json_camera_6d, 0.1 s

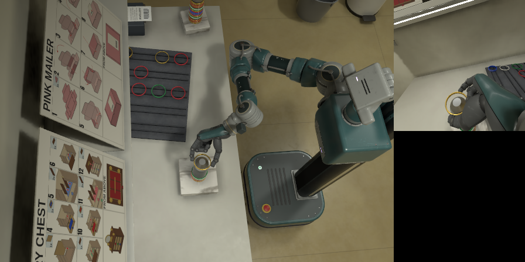R 19 98 1373, -25 92 31, -96 -27 2, 37, tips 15 10 125, 15 81 126, 6 44 67, -10 41 60, -21 40 55. Base. Camera 1514, 8 -36 -93
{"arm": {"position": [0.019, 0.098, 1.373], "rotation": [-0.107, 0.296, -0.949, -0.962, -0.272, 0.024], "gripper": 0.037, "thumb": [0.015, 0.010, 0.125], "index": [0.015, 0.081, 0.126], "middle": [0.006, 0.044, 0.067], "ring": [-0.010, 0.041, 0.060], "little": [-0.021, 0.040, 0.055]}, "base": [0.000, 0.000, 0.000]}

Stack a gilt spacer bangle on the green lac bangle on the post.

{"arm": {"position": [0.018, 0.107, 1.400], "rotation": [-0.108, 0.296, -0.949, -0.962, -0.272, 0.025], "gripper": 0.022, "thumb": [0.015, 0.016, 0.124], "index": [0.016, 0.075, 0.125], "middle": [0.006, 0.044, 0.067], "ring": [-0.010, 0.041, 0.060], "little": [-0.021, 0.040, 0.055]}, "base": [0.000, 0.000, 0.000]}
